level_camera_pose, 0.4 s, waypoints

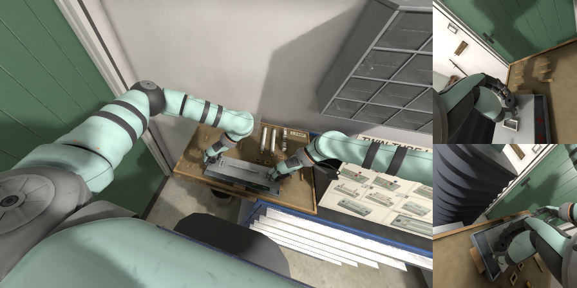R 236 515 236, 0 100 0, -100 0 -9, 28, tips 12 19 104, 20 60 105, 5 60 105. L -13 513 315, -1 100 0, 91 1 40, 28, tips 12 -20 104, 21 -60 105, 4 -60 105. Base. Head 18 52. Camera 1562, 0 79 61, 100 0 0
R559629309500600500400500491028t500500500i500500500m500500500 L497628329499600500591501540028t500500500i500500500m500500500 B500500500 E500500

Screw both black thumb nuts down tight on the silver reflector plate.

R559629309500600500440500420031t500498500i500501500m501502500 L497628329500600500534500594030t500501500i500499500m501499500 B500501500
